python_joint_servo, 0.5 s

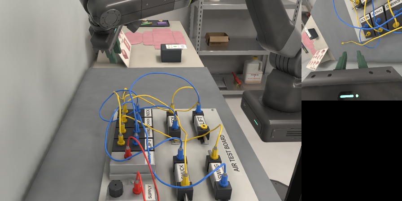R joints -25 51 47 -27 102 43, 657 105 260, -12 -54 -84, 29 79 -55, 27. Torso joints 454. Base. Camera 571 898 524, -2 -88 -47, -100 2 0
arm.servo_j([-0.434, 0.895, 0.825, -0.464, 1.774, 0.751])
arm.gripper.move(0.027)
torso.move(0.454)
base.move(0.000, 0.000, 0.000)

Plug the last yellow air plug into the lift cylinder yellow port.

arm.servo_j([-0.257, 0.916, 1.036, -0.578, 1.569, 0.067])
